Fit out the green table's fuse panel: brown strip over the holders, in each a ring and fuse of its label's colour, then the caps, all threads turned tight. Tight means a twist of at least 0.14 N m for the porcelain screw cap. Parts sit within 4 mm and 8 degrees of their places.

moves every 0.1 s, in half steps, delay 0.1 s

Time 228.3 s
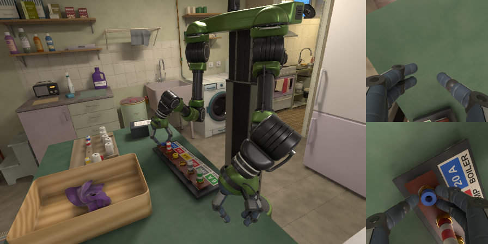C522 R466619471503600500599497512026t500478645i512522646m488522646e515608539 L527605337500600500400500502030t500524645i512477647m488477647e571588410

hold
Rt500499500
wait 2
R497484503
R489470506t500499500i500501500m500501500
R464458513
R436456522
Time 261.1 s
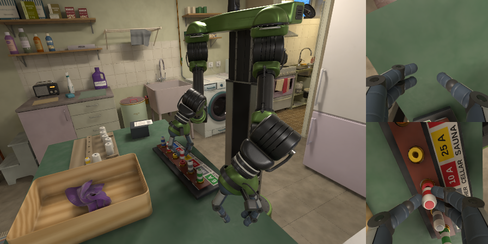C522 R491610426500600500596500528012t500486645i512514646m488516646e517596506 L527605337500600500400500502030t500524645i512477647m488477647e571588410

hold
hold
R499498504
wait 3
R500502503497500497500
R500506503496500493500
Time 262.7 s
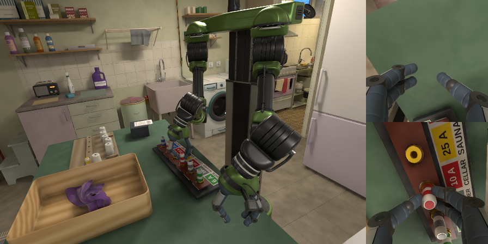C522 R491614426503600498596497528012t500486645i512514646m488516646e517597508 L528605337500600500400500502030t500524645i512477647m488477647e571588410

Rt500504499i500496499m500496499
R500496503t500499500i500499500m500499500
Rt500498500i500502500m500502500
R500492503t500497500i500503500m500503500
R500480503t500497500i500504500m500504500
R497462503t500495500i500505500m500505500
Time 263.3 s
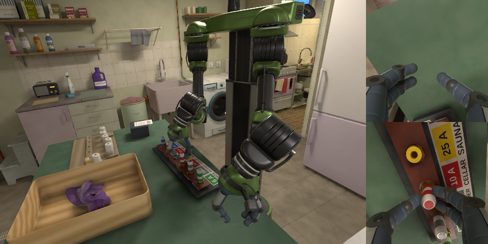C522 R491614426503600498596497528016t500483645i512516647m488517647e517597508 L528605337500600500400500502030t500524645i512477647m488477647e571588410

R485436505m500503500
R468420508t500496500i500504500m500503500
R434424515500510500500t500490500i500509500m500509500
R403442522501520501500m500508500
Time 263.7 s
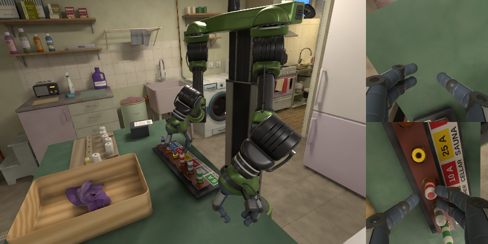C522 R489605427503600498596497528026t500478645i512521647m488521647e515595505 L528605337500600500400500502030t500524645i512477647m488477647e571588410

R376468527501526501500i500507500
R368486527501528501500
R364498529501526501500
R365502527501526501500
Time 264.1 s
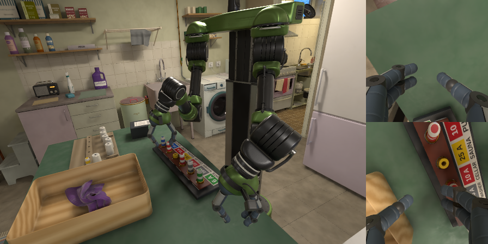C522 R470598430503600498599497515042t500470645i512529647m488529647e507592501 L527605337500600500400500502030t500524645i512477647m488477647e571588410

R364504529501526501500
R365504527500526503500
R364504529500526503500
R364504529500526503500
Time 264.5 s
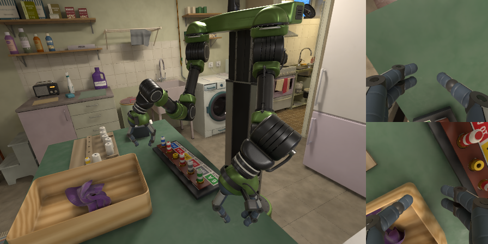C522 R447598434502600499600498500043t500469645i512530647m488529647e496588500 L528605337500600500400500502030t500524645i512477647m488477647e571588410

R364504529500526503500
R365502527499526501500
R365504527500524503500
R367504529500526503500
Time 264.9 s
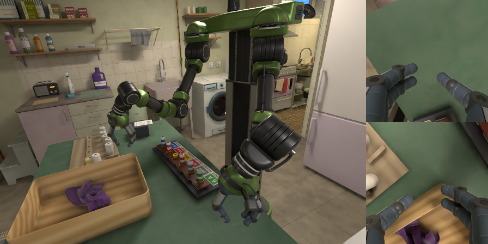C522 R424599438502600499599498485043t500469645i512530647m488529647e485582500 L527605337500600500400500502030t500524645i512477647m488477647e571588410

R367506529501526501500
R367510529501528501500
R378522525500524503500
R396532523500520503500
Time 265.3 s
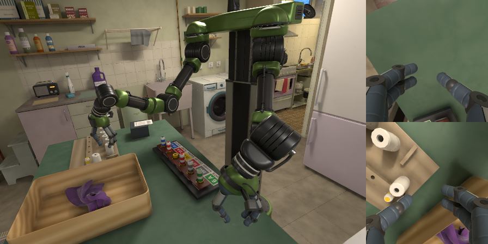C522 R401601443501600500595499470043t500469645i512530647m488529647e472572498 L527605337500600500400500502030t500524645i512477647m488477647e571588410

R430538517
R462538511
R486526506
hold
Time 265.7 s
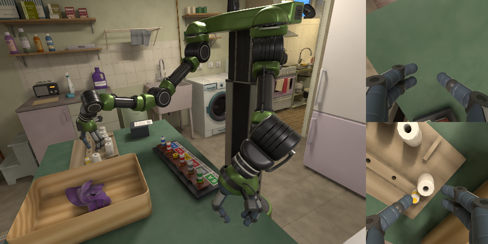C522 R387607445501600500592499461043t500469645i512530647m488529647e465564498 L527605337500600500400500502030t500524645i512477647m488477647e571588410

R501502501
hold
hold
hold
hold
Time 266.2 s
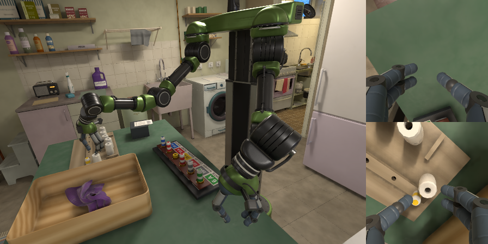C522 R386609445500600500592500462043t500469645i512530647m488529647e465565498 L527605337500600500400500502030t500524645i512477647m488477647e571588410

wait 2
R503510506
R503520506
R503534506500502500500
R502538504t500504500i500496500m500497500
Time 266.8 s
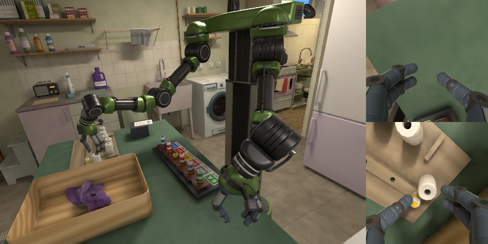C522 R386611446500600500592500462043t500469645i512530647m488529647e465565498 L528605337500600500400500502030t500524645i512477647m488477647e571588410

R502536504t500503499i500497499m500497499
R503528503t500503500i500497500m500497500
R503516503t500503499i500497499m500497499
Rt500507499i500494499m500494499
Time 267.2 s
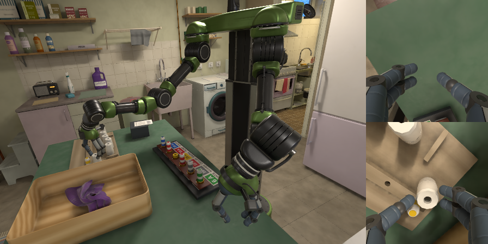C522 R387617446500600500592500461037t500472645i512527646m488527646e465566499 L527605337500600500400500502030t500524645i512477647m488477647e571588410

R500500503t500501500i500499500m500499500
Rt500504500i500497500m500497500
Rt500508498i500494499m500493499
Rt500511497i500492498m500491498
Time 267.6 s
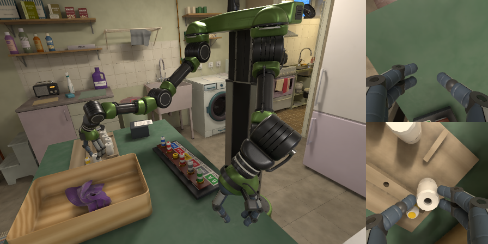C522 R387617446500600500592500461032t500475645i512524646m488524646e465566499 L528605337500600500400500502030t500524645i512477647m488477647e571588410

hold
Rt500511497i500491498m500490498
Rm500490497
hold
Rm500490497
